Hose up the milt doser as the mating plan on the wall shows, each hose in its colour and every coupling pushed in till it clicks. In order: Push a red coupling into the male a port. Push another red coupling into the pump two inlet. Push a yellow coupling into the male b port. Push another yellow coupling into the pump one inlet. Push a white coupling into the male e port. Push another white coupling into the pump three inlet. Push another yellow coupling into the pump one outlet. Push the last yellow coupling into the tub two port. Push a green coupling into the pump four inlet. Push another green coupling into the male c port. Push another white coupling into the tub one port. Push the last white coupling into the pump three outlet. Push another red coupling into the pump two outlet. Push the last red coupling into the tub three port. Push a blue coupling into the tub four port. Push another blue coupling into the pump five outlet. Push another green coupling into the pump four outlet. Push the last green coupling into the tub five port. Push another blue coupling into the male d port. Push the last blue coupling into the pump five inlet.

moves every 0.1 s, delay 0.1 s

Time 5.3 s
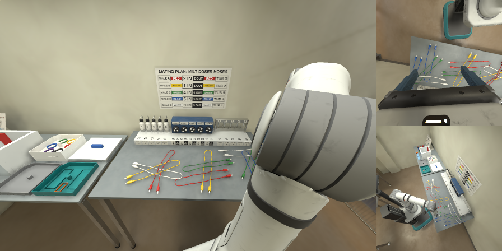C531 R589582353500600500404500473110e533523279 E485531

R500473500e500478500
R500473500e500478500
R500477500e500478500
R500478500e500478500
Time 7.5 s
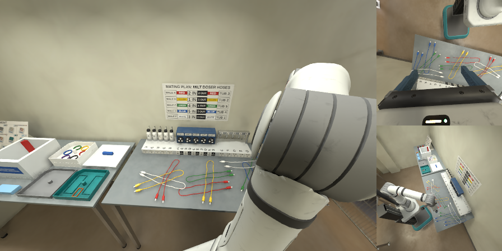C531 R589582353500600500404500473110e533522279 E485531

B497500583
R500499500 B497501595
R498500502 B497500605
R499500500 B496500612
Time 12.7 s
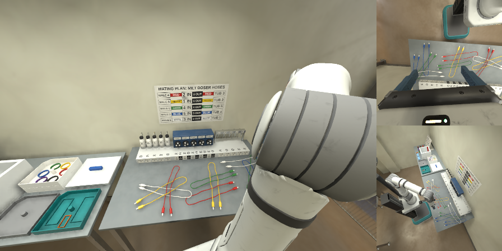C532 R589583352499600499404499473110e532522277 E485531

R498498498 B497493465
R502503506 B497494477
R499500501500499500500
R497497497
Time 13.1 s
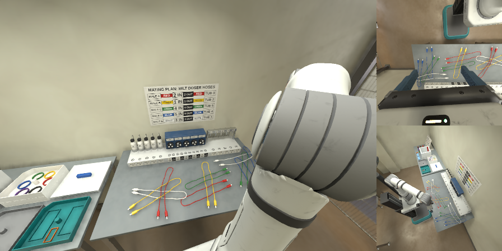C531 R589583353500600499404499473110e533522279 E485531

hold
hold
hold
hold
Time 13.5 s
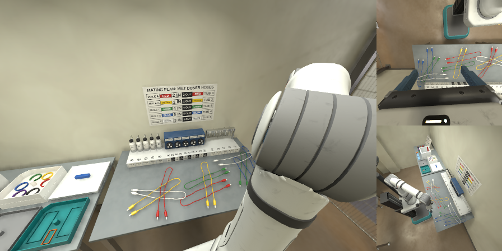C531 R589582353500600500404500472110e533522279 E485531

hold
hold
hold
hold
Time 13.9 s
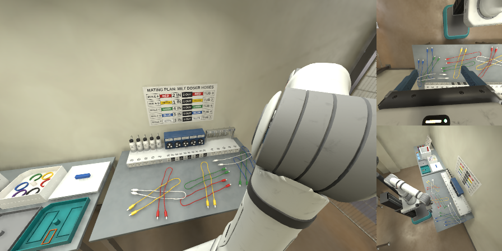C531 R589582353500600500404500472110e533522279 E485531

B500500500 E499505
E497524
E494549
E493564
E494557
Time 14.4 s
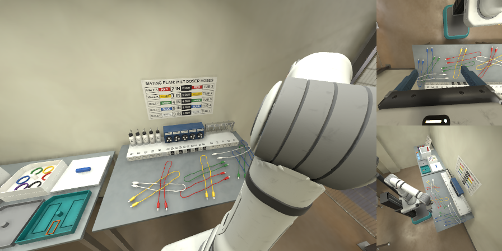C534 R588581354500600500404500472110e533521279 E484534

hold
hold
hold
hold
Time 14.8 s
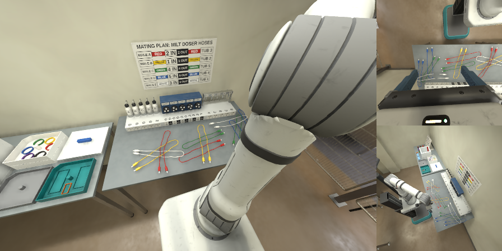C547 R585577358500600500405500470110e532516282 E483547

hold
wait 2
R488506499499499501460
R474514497497498503460
R460524495495498504460
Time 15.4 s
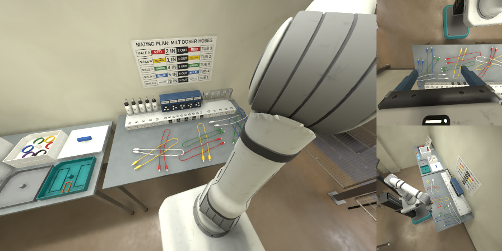C547 R584577358499600499405499469110e531516282 E483547

R451532494493500505460
R446536494492502506460
R443537493491503506460
R443539493490502505460
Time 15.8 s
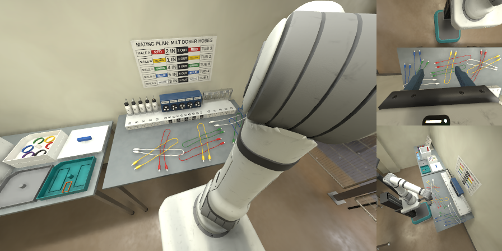C547 R565589355493599490405490469074e528516279 E483547

R443540493489501504463
R444540494488500503500
R445539494487499501500
R445539494487498500500
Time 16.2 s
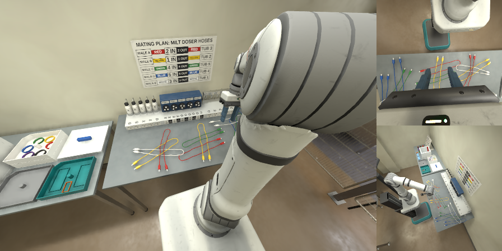C547 R544604352488597477405482473043e528516282 E483547

R445540494487498499500
R446541494487498498500
R447541494487497496500
R447540494487497494500
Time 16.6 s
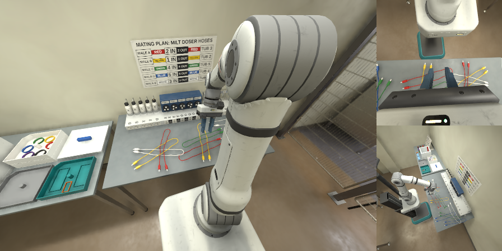C547 R519622349492590457406479474028e526518296 E483547

R447541495489497493500
R448542495491497492500
R448542494492498492500
R448543494493499491500
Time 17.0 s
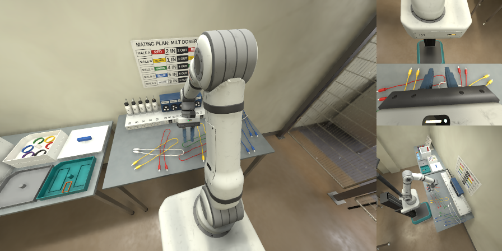C547 R498639346504582443405485473028e514525315 E483547

R450545495495498491500
R451546495496496492500
R453547495497495493500
R459546495497494495500
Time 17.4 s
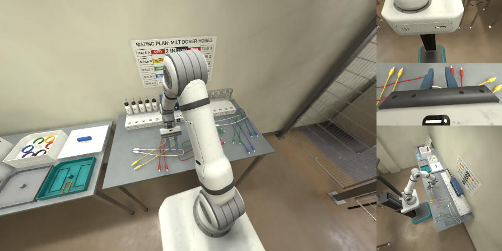C547 R478657343517576437405496470028e495539330 E483547

R466544496497493497500
R478535498498495498500
R488525499499498499500
R496512500499499500500
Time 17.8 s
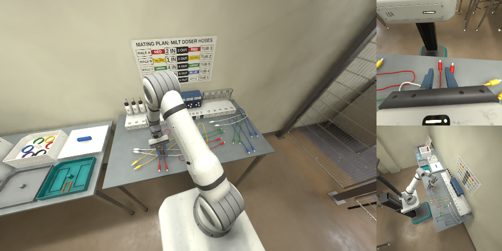C547 R464674341527571435408500461028e479555337 E483547

hold
R500500501
hold
hold
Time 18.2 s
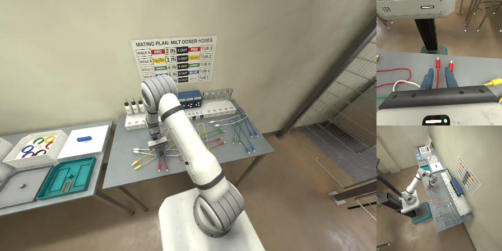C547 R463677342528570435408500460028e477558339 E483547

hold
R504500494500501500500
R507502488500502500500
R510506483500504500500
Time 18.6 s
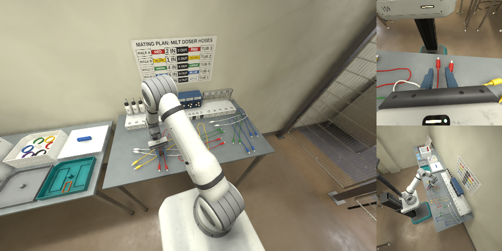C547 R463677341528571435408500461028e477557339 E483547

R511511482500504500500
R509515486500503500500
R505518492500502500500
R501515497
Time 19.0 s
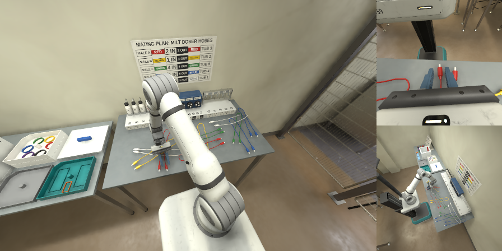C547 R467681334525571434406500465028e478557339 E483547

R500511499
hold
R500502500
hold
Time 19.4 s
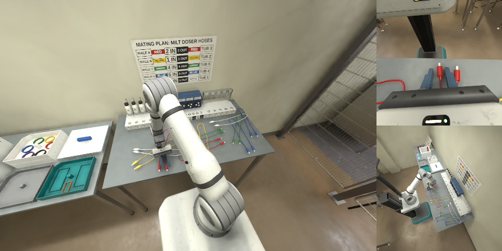C547 R468686333524570433406500466028e476560341 E483547

hold
hold
R500502500
R500504500
R500500500
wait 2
